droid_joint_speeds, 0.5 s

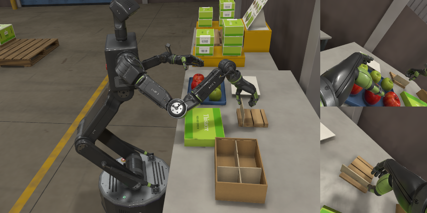R joints 50 35 -16 87 33 -94 19, 595 -354 969, -1 2 -100, 99 -16 -2, 33, tips 15 23 124, 21 71 125, 4 70 125, -13 71 121, -28 73 109. L joints -2 36 -10 132 43 -30 71, 440 109 994, 31 -92 -22, -94 -28 -18, 96, tips 15 12 123, 21 -106 124, 4 -106 125, -13 -107 122, -28 -104 102. Torso joints 392. Base. Camera 77 -1564 1693, 7 86 -50, 99 -11 -5

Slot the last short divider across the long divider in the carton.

[-0.10, 0.00, 0.00, 0.01, -0.03, 0.08, 0.01, 0.77, 0.001, 0.012, 0.000, 0.000, -0.010, 0.000, 0.000, -0.010, 0.000, 0.000, -0.010, 0.000, -0.001, -0.011, -0.001, 0.00, 0.00, 0.00, 0.00, 0.00, 0.00, 0.00, 0.00, 0.000, 0.000, 0.000, 0.000, 0.000, 0.000, 0.000, 0.000, 0.000, 0.000, 0.000, 0.000, 0.000, 0.000, 0.000, 0.000, 0.000, 0.000, 0.000]
